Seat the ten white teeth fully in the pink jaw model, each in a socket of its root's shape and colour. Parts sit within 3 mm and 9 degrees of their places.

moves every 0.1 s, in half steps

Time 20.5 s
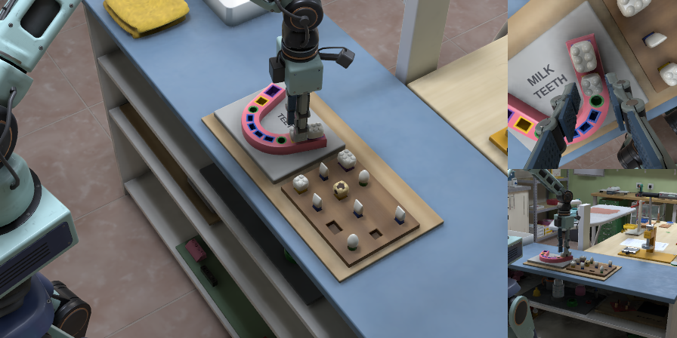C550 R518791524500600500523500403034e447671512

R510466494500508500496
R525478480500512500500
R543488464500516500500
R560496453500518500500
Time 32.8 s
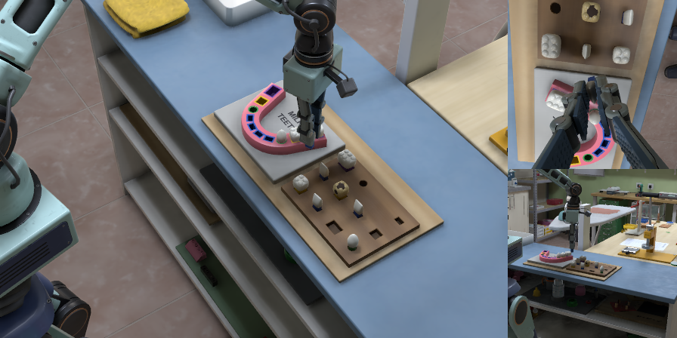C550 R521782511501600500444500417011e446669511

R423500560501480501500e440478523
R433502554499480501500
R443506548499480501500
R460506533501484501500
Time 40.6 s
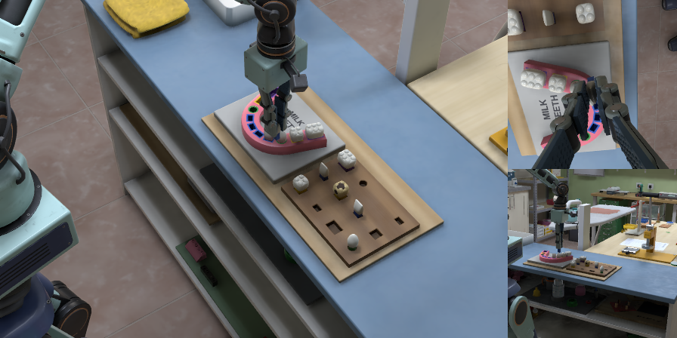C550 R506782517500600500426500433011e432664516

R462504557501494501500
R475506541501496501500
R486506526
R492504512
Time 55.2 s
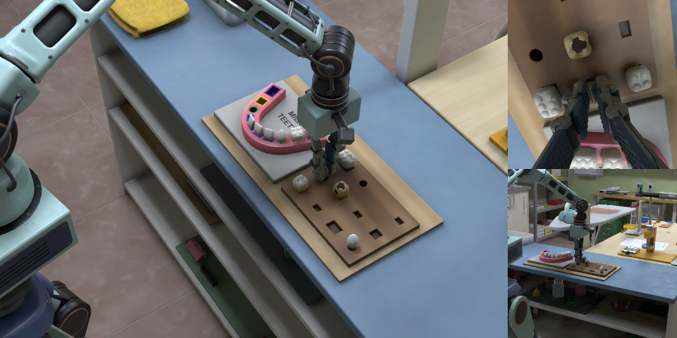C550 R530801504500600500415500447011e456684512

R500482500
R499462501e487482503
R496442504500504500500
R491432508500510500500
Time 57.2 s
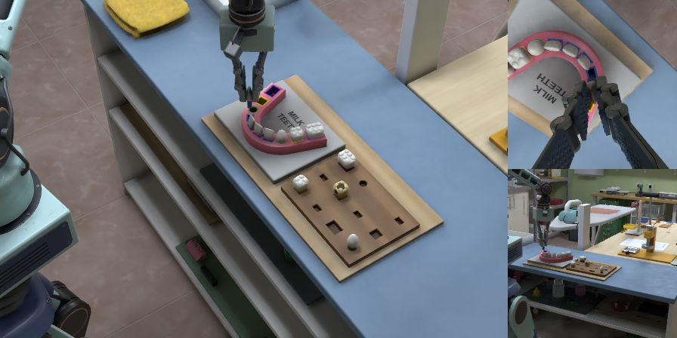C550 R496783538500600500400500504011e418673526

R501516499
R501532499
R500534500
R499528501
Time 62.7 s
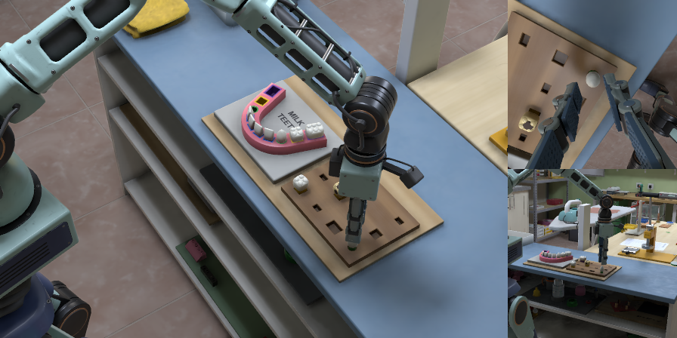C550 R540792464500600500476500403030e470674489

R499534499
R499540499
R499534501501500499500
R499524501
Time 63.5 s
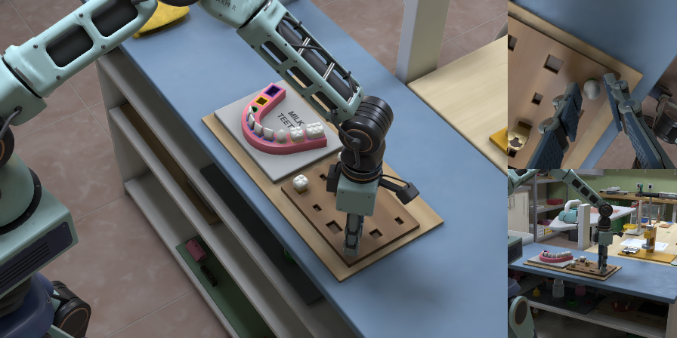C550 R540801464500600500476500403030e473678488

R500500500500500500470
hold
hold
hold
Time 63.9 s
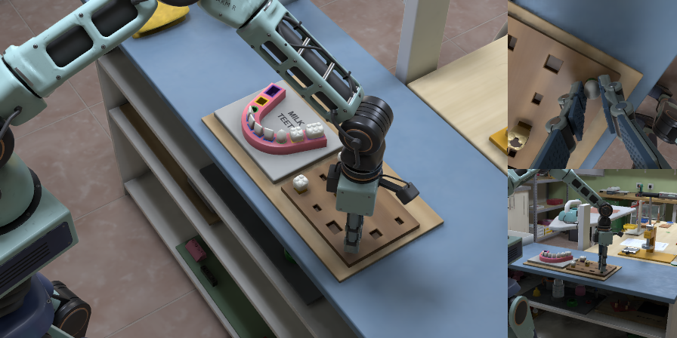C550 R540801464500600500476500403018e473678488

hold
hold
R500496500
R500482500
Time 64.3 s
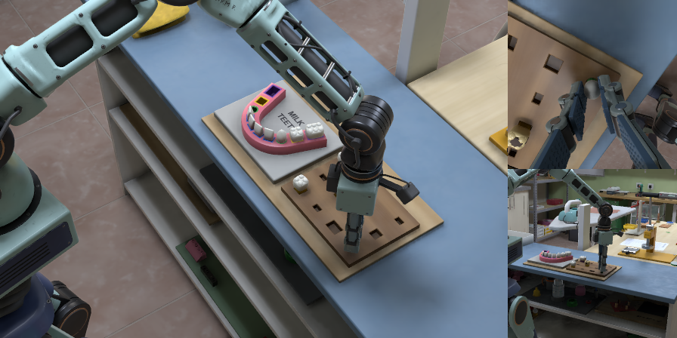C550 R540800464500600500476500403018e473678488

R500462500
R498442504500494500500
R495430512500486500500e474460507
R484438527499476501500
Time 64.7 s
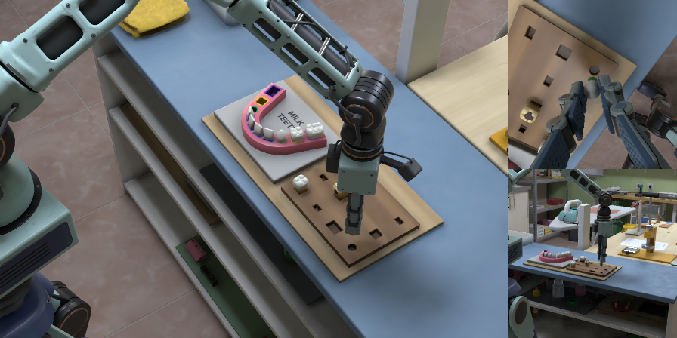C550 R539787466501600500483500401018e469671488

R473452548499468501500
R465470566499464501500
R458486580501464501500
R457496584501464501500
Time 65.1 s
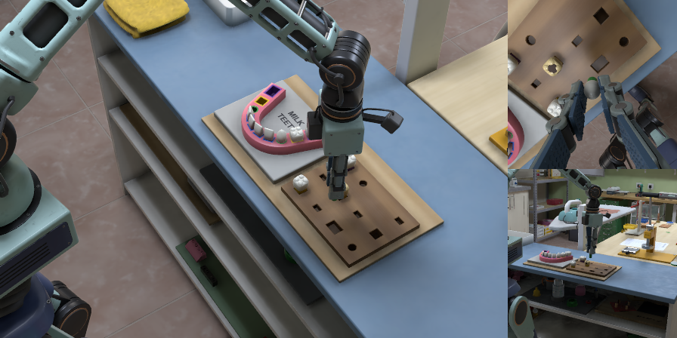C550 R531782481500600500510500401018e460663493

R457500584500464500500e460484533
R457500584500464500500e460488536
R455500585500464500500
R455500585501464501500
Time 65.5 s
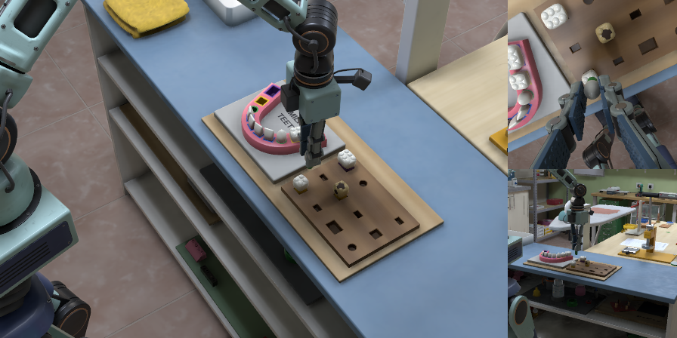C550 R521782499501600500537500407018e451660500

R455500582501466501500
R457500584500466500500
R457500584500464500500
R455500585500464500500
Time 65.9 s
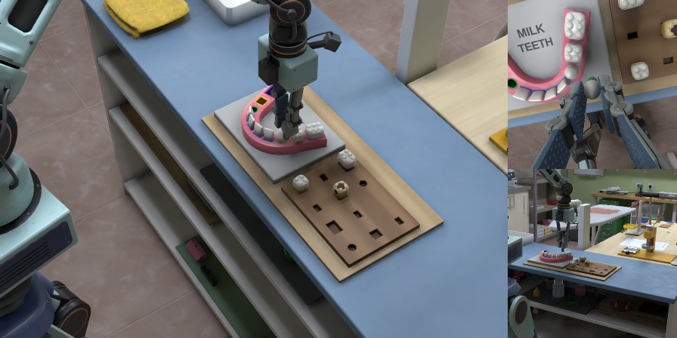C550 R513782515500600500557500418018e444658505

R457500584500466500500e466504525
R457500584501466501500e467506526
R455500582501464501500e472506522
R462502571500464500500e478504517
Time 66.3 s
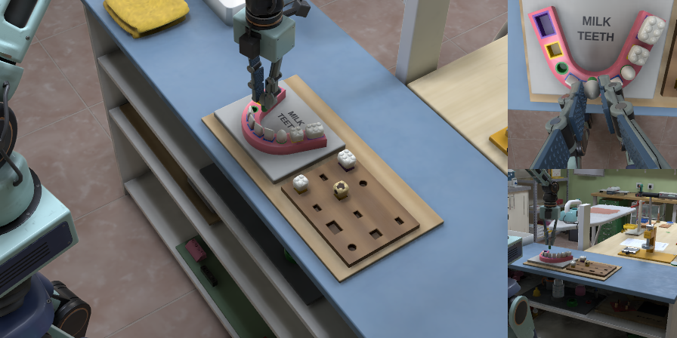C550 R502782535500600500579500439018e437659510

R468504560501466499500
R477506544503472500500
R487506528501478501500
R495504512500488500500
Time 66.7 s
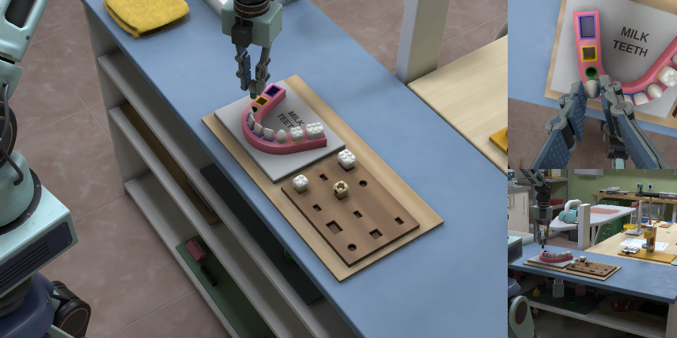C550 R498783544500600500590500456018e435660512

hold
hold
hold
R500516500
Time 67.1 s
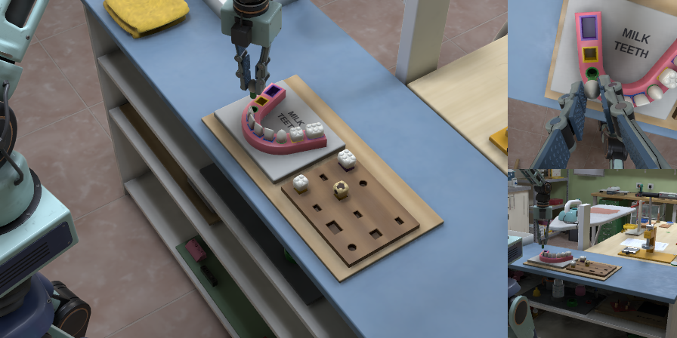C550 R498783544500600500590500456018e435660512

R499534499
R500538500
R500530500
R500524500
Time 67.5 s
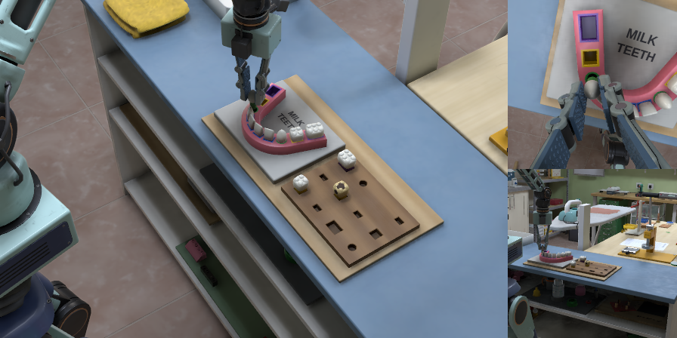C550 R497791544500600500590500456018e437664514

R500522500
R500524500
R500530500
R500534500
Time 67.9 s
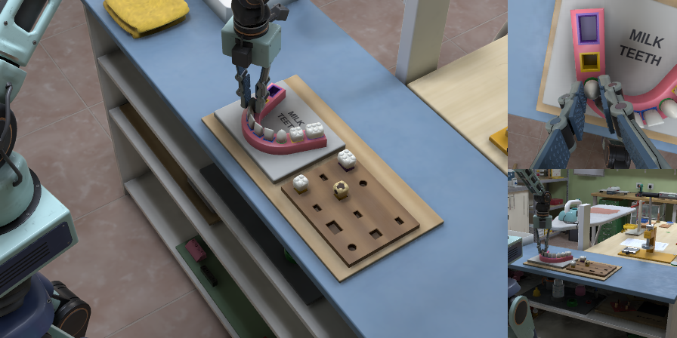C550 R498796544500600500590500456018e438667515

R500534500
R500528500
hold
hold
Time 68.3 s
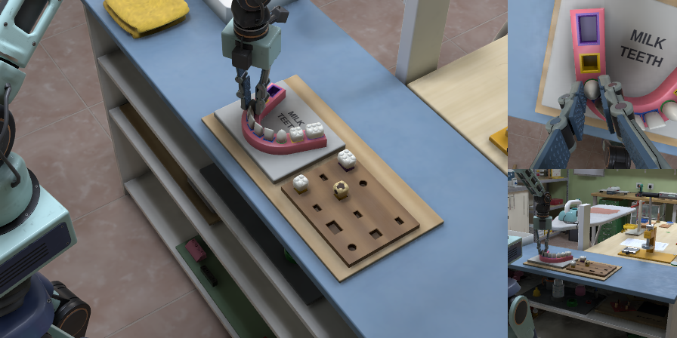C550 R498797544500600501590500456018e439668515

R500516500
R500504500
R500502500
R500500500500500500518
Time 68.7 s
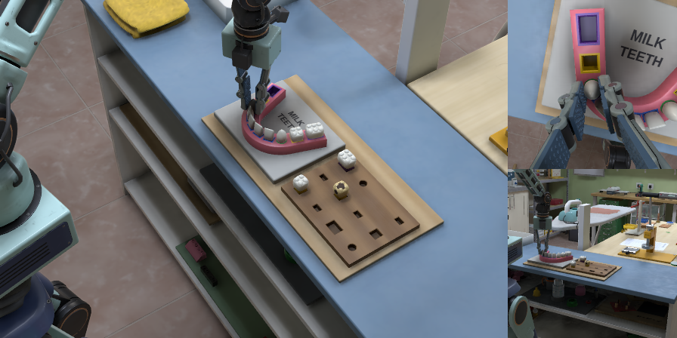C550 R498796544500600500590500456018e439667515

hold
hold
hold
hold
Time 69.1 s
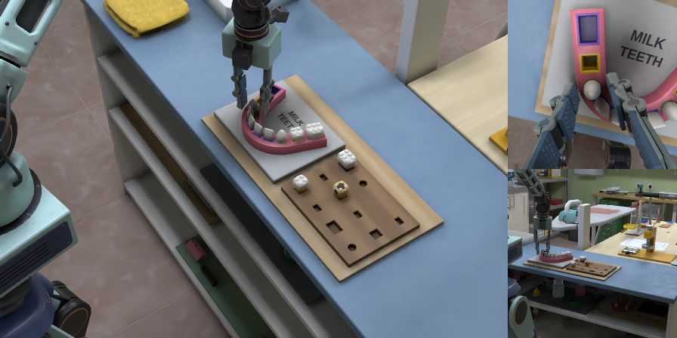C550 R498797544500600500590500456036e439667515

hold
R500496500
R500480500
R500464497e485484498
R503458495500504500500e483480496
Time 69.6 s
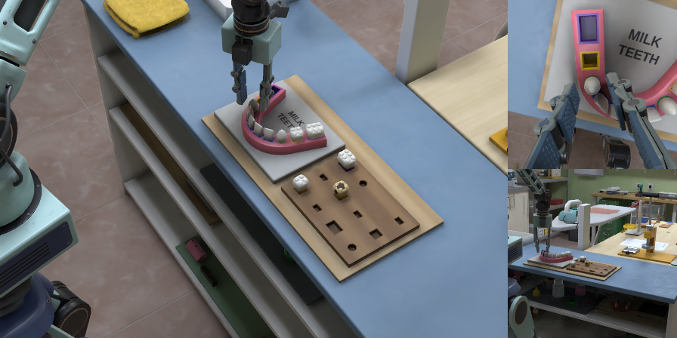C550 R498792544500600501590500456036e437665515

R504464489499510501500e491480492
R516476470499514501500
R523488448500518500500
R531496427500522500500
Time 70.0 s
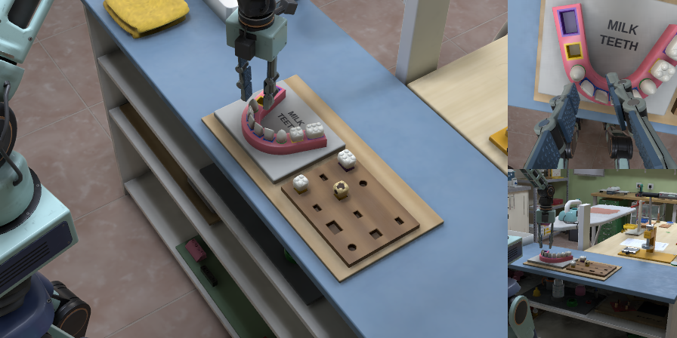C550 R501787537500600500585500447036e437661512

R538498416500522500500
R542502409500520500500
R541502410500520500500
R539504412500520500500e530500476
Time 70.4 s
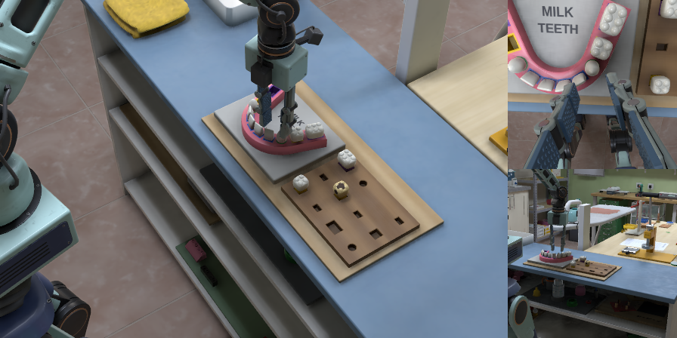C550 R508787521500600501577500436036e444658505

R539510412499520499500e531506478
R535516421497520500500
R530518434499520501500
R523518453500516500500
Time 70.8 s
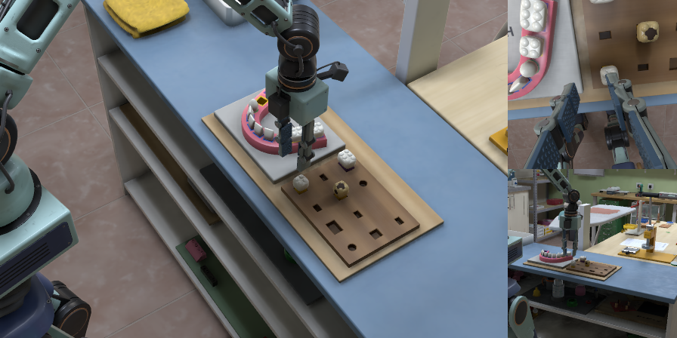C550 R517790501500600500564500423036e452660500

R513516470500512500500
R505508488499508499500
hold
R499500501
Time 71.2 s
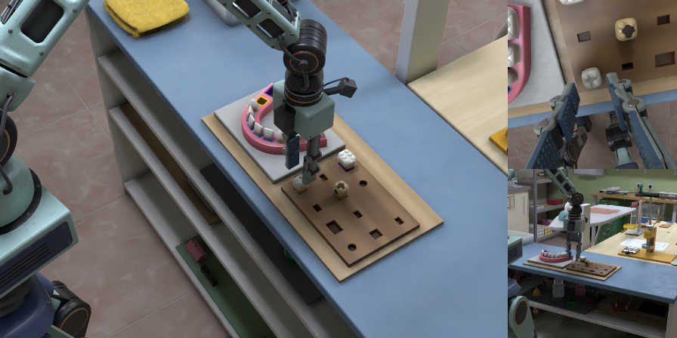C550 R519792497500600500559500420036e454661499

hold
R500502500
R501516501500498500500
R503532503
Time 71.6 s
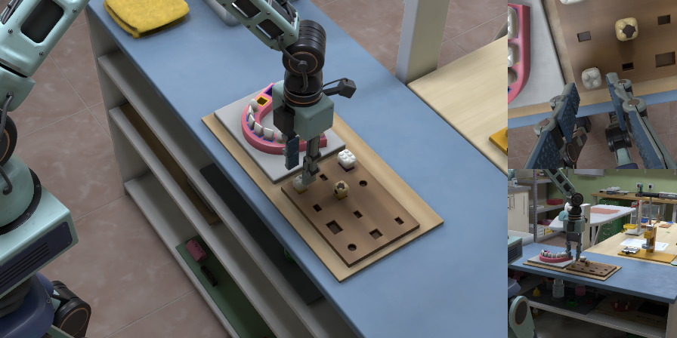C550 R518792497500600500560500420036e455662499

R504540502
R500536500
R500524500
R500512500
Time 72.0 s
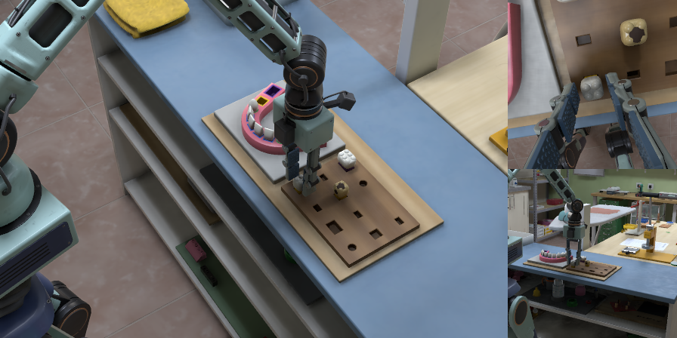C550 R519800497500600500560500420036e458667500

hold
hold
R500500500500500500464
hold
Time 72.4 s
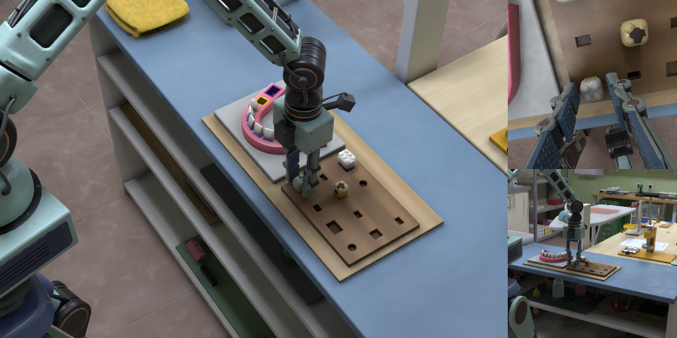C550 R519801497500600500560500420033e458667500

hold
hold
hold
hold
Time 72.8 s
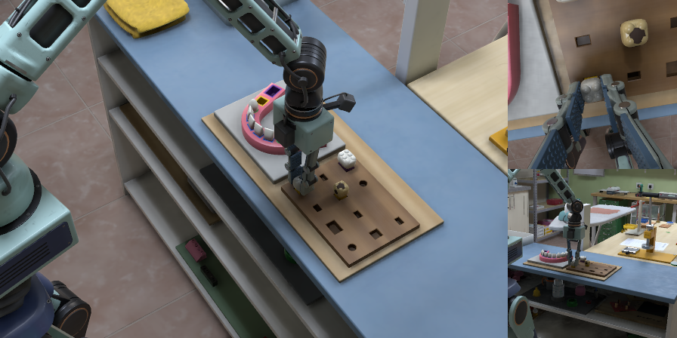C550 R519801497500600500560500420023e458667500

R500496500
R500480500
R499462501
R497442505501498501500e473468500
